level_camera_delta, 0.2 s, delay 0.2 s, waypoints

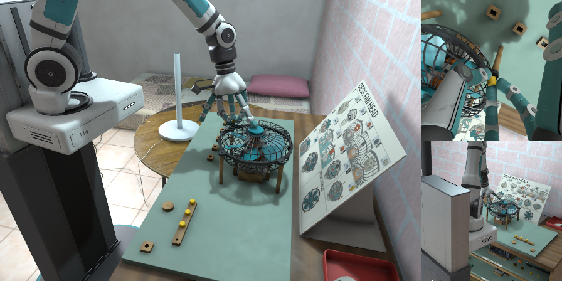R 69 422 818, 16 97 -16, 66 2 75, 13, tips 0 -15 146, 102 -33 138, 8 12 146, -9 12 147, -105 -34 136. Base. Camera 567, 0 52 85, 100 0 0

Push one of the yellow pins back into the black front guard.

R500501500500501500487t500504499i503499497m498498499r503497498l498499499 B500500500
